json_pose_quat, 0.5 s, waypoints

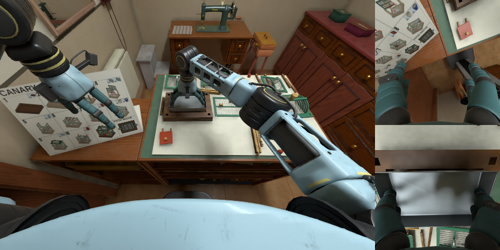R 570 7 69, 1 1 -100, -2 100 1, 112, tips 19 -81 123, 19 74 126, -19 74 126, -19 -81 123. L 342 262 261, 0 0 -100, -37 -93 0, 112, tips 19 66 131, 19 -66 131, -19 -66 131, -19 66 131. Base. Head 0 57. Camera 124 2 540, 54 0 -84, 1 -100 0
{"right": {"position": [0.570, 0.007, 0.069], "rotation": [0.006, -0.011, 1.000, 0.005], "gripper": 0.112, "thumb": [0.019, -0.081, 0.123], "index": [0.019, 0.074, 0.126], "middle": [-0.019, 0.074, 0.126], "ring": [-0.019, -0.081, 0.123]}, "left": {"position": [0.342, 0.262, 0.261], "rotation": [0.000, 0.982, -0.191, -0.002], "gripper": 0.112, "thumb": [0.019, 0.066, 0.131], "index": [0.019, -0.066, 0.131], "middle": [-0.019, -0.066, 0.131], "ring": [-0.019, 0.066, 0.131]}, "base": [0.000, 0.000, 0.000], "head": [0.007, 1.000]}

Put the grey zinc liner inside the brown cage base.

{"right": {"position": [0.570, 0.007, 0.058], "rotation": [0.002, -0.011, 1.000, 0.010], "thumb": [0.022, -0.114, 0.084], "index": [0.019, 0.118, 0.072], "middle": [-0.019, 0.118, 0.072], "ring": [-0.019, -0.118, 0.071]}, "left": {"position": [0.342, 0.261, 0.261], "rotation": [-0.001, 0.982, -0.191, -0.002]}, "base": [0.000, -0.001, 0.000]}
